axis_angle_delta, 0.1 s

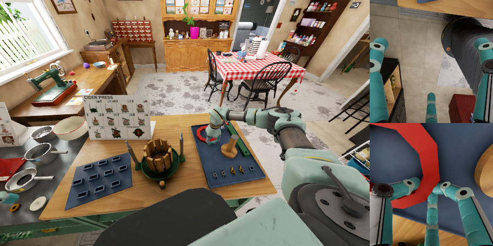R 514 -372 22, 0 0 -100, -98 20 0, 13, tips 0 -29 146, 7 5 144, -4 5 146. L 294 381 364, 0 0 -100, 36 -93 0, 142, tips 0 82 147, 71 -41 147, -71 -41 147. Base. Head -22 43. Camera 105 -21 674, 67 -27 -69, -37 -93 1

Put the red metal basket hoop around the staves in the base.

right position: 0.0 0.0 0.4; gripper: 2.0; thumb: 0.0 3.0 -1.6; index: -2.8 -1.7 -2.6; middle: 2.9 -2.0 -2.9
left position: 0.0 0.0 0.0; rotation: 0.80 -0.60 0.02 0.1
base: 0.0 0.0 0.0
